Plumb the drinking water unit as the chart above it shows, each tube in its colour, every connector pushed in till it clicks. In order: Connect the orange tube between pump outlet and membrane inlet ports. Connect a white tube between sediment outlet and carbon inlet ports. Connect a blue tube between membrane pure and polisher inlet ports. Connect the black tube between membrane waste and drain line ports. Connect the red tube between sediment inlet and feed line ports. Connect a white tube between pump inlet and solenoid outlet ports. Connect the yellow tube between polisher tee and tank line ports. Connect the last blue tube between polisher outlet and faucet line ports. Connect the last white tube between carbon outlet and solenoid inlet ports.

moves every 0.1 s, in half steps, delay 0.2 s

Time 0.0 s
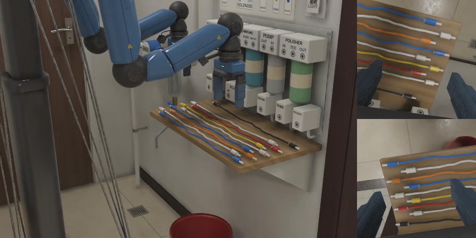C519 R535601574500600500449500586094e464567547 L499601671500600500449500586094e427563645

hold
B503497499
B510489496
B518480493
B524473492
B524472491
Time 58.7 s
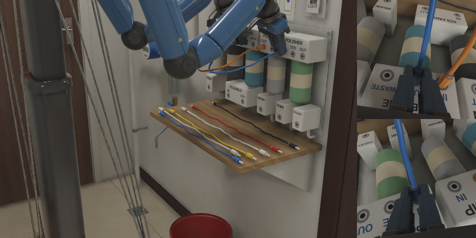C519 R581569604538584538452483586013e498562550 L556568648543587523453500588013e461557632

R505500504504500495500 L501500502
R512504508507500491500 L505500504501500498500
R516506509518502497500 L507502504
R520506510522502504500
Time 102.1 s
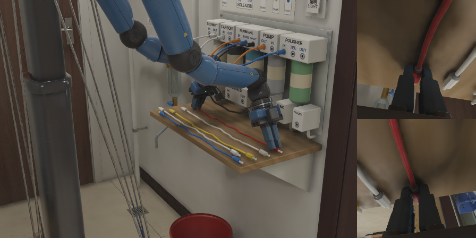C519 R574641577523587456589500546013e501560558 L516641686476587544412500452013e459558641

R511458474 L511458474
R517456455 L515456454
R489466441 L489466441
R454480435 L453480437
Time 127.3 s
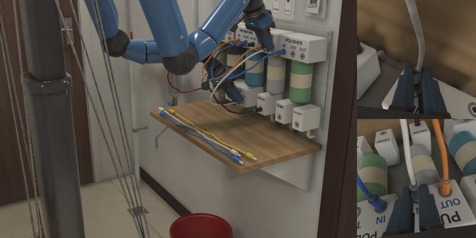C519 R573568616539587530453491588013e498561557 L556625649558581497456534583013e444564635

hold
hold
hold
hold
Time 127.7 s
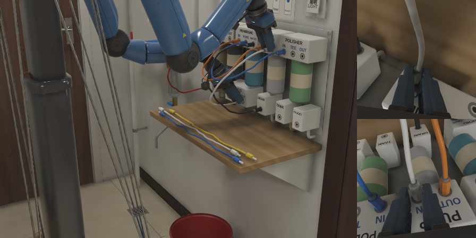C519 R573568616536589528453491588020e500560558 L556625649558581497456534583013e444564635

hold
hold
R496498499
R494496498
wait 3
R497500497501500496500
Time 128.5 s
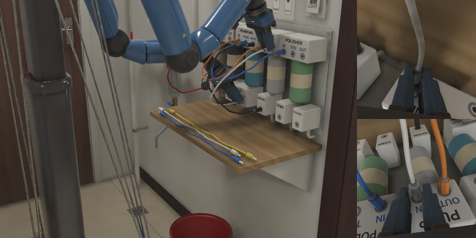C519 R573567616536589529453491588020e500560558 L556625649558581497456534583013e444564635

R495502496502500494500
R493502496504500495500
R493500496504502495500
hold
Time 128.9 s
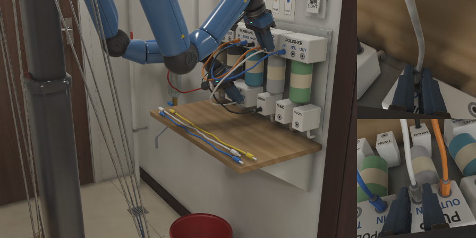C519 R573568616538588529453491588020e498561557 L556625649558582497456534583013e444564635

R496500499501500498500
hold
R496498499500500500480
hold
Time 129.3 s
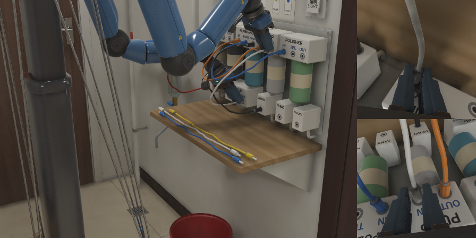C519 R572568616540586530453491588020e496562556 L556625649558582497456534583013e444564635

R498498499
hold
hold
hold
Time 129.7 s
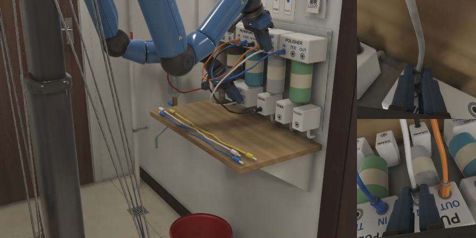C519 R572568616540586530453491588013e496562556 L556625649558582497456534583013e444564635

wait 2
R507500504 L500500500500500500500
R514502508502500501500 L504502501501498498500
R520504510513500506500 L505502504
R522504512521500508500 L507502504
R522502512507502498500
R522498512488502484500
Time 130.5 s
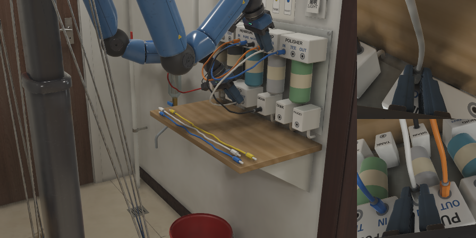C519 R572568616538587533453487587013e498561556 L556625649559581498456534583013e445564636

R523494513477502477500
R523492515479500478500
R523496513498500491500
R523502513520500503500
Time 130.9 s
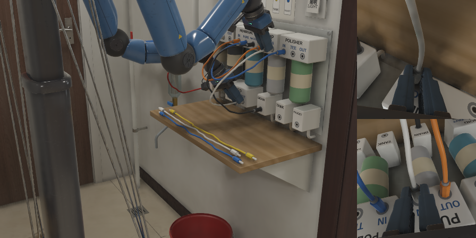C519 R572568616541587527453495588013e498561558 L556625649559581498456534583013e445564636

R525504513530500510500
R525506513528500510500
R525502513509502496500
R525500515488502484500
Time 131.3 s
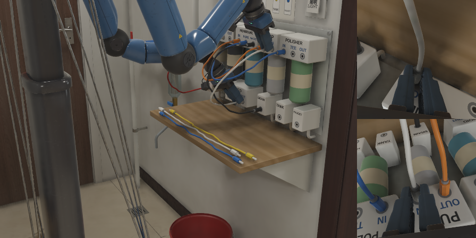C519 R572568616538587532453488588013e498561557 L556625649558581498456534583013e445564636

R525498515477502479500 L507504504
R525498515479500480500
R525500513499500489500
R525500513520500501500
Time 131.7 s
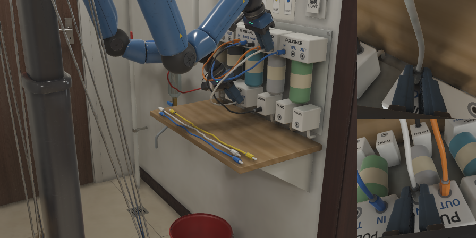C519 R573568616541587526453495588013e498561558 L556625649558581498456534583013e445564636

R527500514520500501500
R527502514509500496500 L509504505
R527502516
R523500515504500495500
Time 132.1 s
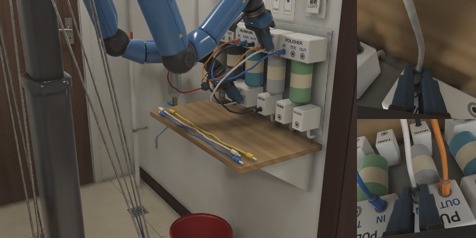C519 R573568616540587530453492588013e499561558 L556625649558581498456534583013e445564636

R511500507503500497500 L504502501
R496498499500500500500 L498500499
R493498496 L496500499
hold
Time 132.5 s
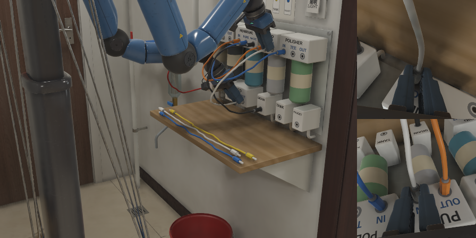C519 R573568616540587530453491588013e498561558 L556625649558581498456534583013e445564636

L498500499500500500500
hold
R494498498499500502510 L498500499500500500510
R494498498499500502509 L498500499500500500509
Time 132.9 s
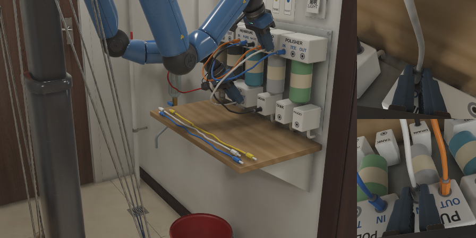C519 R573568616540587530453492588013e498561557 L556625649558581498456534583013e444564635

hold
hold
hold
R496498499
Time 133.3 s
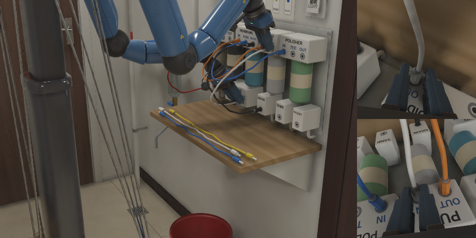C519 R573568616540587530453491588013e498561557 L556625649558581498456534583023e444564635

R499496498 L496496499
R492482492502502501500 L487484501501498498500
R482466483502506499500 L476470504502494494500
R470462467504514499500 L462466504505486489500
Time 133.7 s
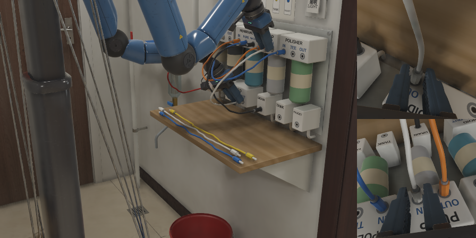C519 R572567615539587529453491588022e497561557 L555624649558581498456534583022e443564635

R461466454504524499500 L449470503509478484500
R457480445504530499500 L441482502509472482500
R458496443505532497500 L437492501508468486500
R459512439502534499500 L427504501507466491500
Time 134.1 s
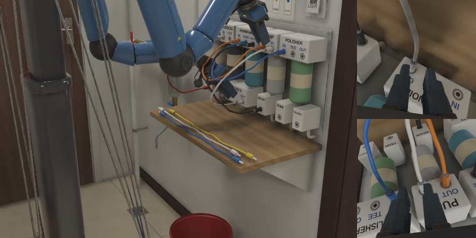C519 R566560609543586528463489592022e495563555 L547618650564576507450535579022e431567633

R459524437500534500500 L418512502505464495500
R458534434498534499500 L412516505502464501500
R456542434496534499500 L410518504498464506500
R456548434496534501500 L410520504498464508500
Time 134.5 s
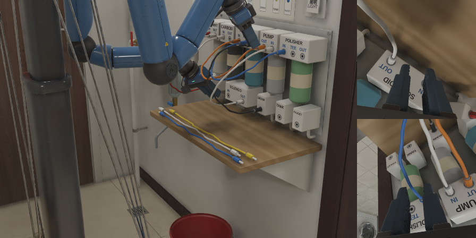C519 R557562596550585518487487598022e483566546 L531618650565571527434535567022e414567630

R457552436496534501500 L412522505497464510500
R461556439496532501500 L415522506495464511500
R465560440497532503500 L423522508493466511500
R468566443497532503500 L431520508495466511500
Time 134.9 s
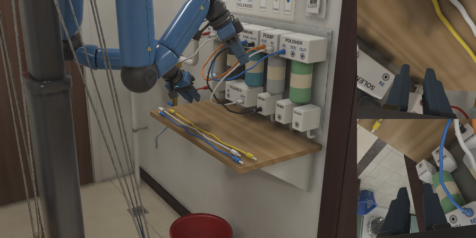C519 R547572581553585502513490599022e469567534 L511622651552574542417532546022e402566632

R469570446497534503500 L439518510494464513500
R472574451497534503500 L449516513494466513500
R477576454498532501500 L456516515494466513500
R483578458498532501500 L465514515494466513500
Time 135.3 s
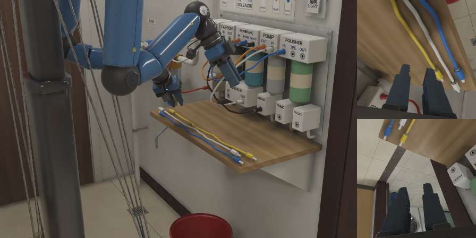C519 R540587569550586487537492593022e459565523 L496627653533580550406526521022e399565633

R487580463497532503500 L473512515494466513500
R496580470497532503500 L477510516496466513500
R503578474499532502500 L481508517496466513500
R510576480499534504500 L487508517494466513500
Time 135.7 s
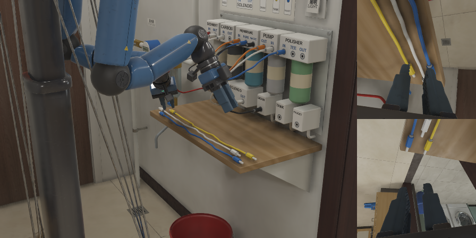C519 R536604559543586474559495581022e455564519 L488630656512584553402517495022e402566632

R516574486497534503500 L491506516495466511500
R526572495497532503500 L499506520495466511500
R537566502499528504500 L508506523495468511500
R552546514499520502500 L528504526495478509500
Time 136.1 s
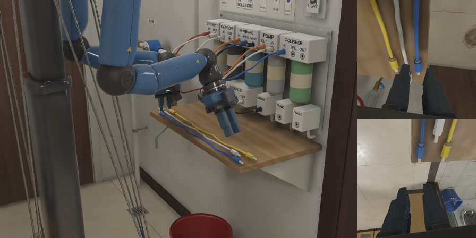C519 R538621554533586462578498563022e458565524 L484632660491586550405508469022e411567631

R559526527499512502500 L545502531498486506500
R549512534500506500500 L544500535
R532502534 L530498535
R510498530 L508498529
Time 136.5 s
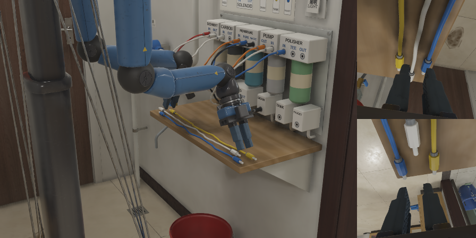C519 R548632557525587457587500550022e471567535 L490633666476586544412500453022e425567631

R493498525 L494498523
R490498514 L492498514
hold
hold
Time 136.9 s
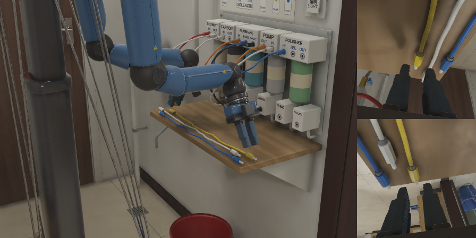C519 R552633564525586456587500549022e476567540 L493633673476586544412500452022e430567633

hold
hold
hold
R499500502
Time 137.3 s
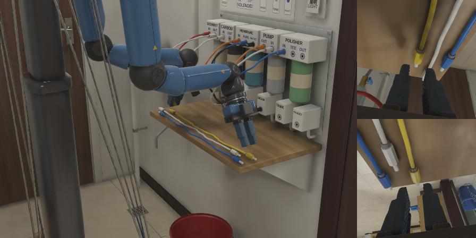C519 R551633564525587457587499549022e476567540 L493633673476586544412500452022e430567633

R501500502
hold
hold
hold
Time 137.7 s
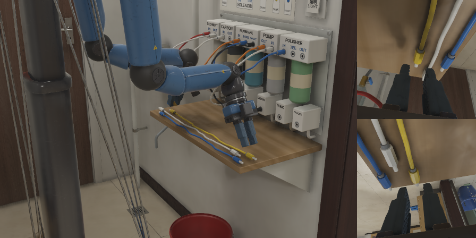C519 R552633565525587457587499549022e477567540 L493633673476586544412500452022e430567633

R500510500 L498510499
R498522499 L498522499
R498532499 L500532500
R500534500 L502534499
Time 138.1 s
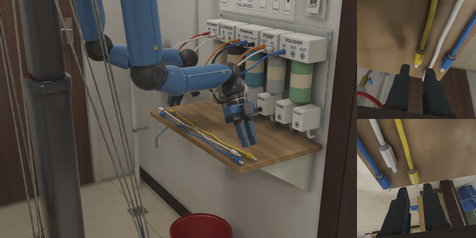C519 R552634565525587457587499549022e477567540 L493633673476586544412500452022e430567633

R500526500 L501526498
R500516500 L500516500
R500508500 L500508500
L500502500
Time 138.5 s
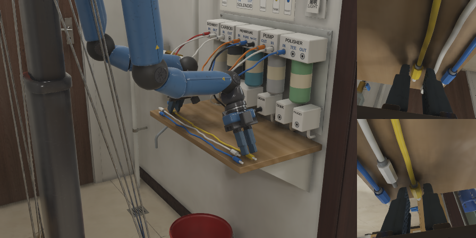C519 R552640565525586456587500549022e478567541 L493640673476586545412500452022e431567633

hold
R500500500500500500478 L500500500498500499478
hold
hold
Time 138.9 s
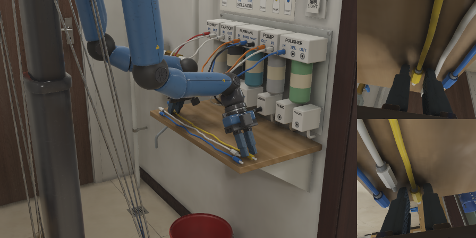C519 R552641565525587457587499549022e478567541 L493641673476586545412500452022e432567633

hold
hold
hold
R500496500 L498496499
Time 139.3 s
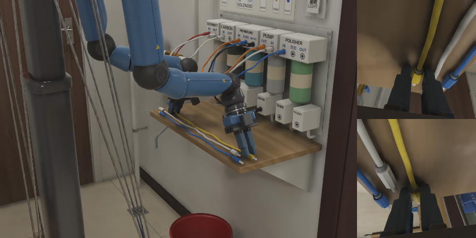C519 R552641565525587456587499549014e478567541 L493641673476587544412500452014e432567633

R501476498 L501476498
R502458494 L502456492
R507452481 L507450481
R505456468 L504456472
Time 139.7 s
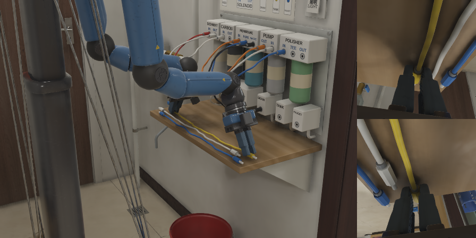C519 R552639565525587457587500549013e478567541 L493639673476587544412500452013e431567633

R482472462 L480474466
R458488464 L456488465
R459492470500496500500 L450488463500504500500
R476488481504492499500 L461480462498510499500
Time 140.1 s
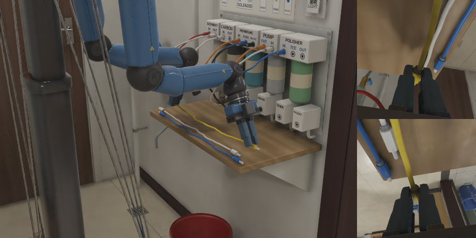C519 R552631560525587457587499549013e473567537 L493631669477587544412500452013e427567632

R506482493509482496500 L479462455497520497500
R530478504514474495500 L498442446495530495500
R532482511514470495500 L512434441494534490500
R523488515514468494500 L520434441493534488500
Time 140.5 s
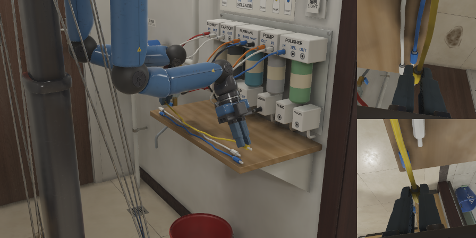C519 R546628555529588462583496555013e465567531 L484625659482588545408501460013e415567631

R515492514516466494500 L525436440494534486500
R510492515516468494500 L527438439494534486500
R508494517516470494500 L532440436494534486500
R507496519516468494500 L537440435492534485500
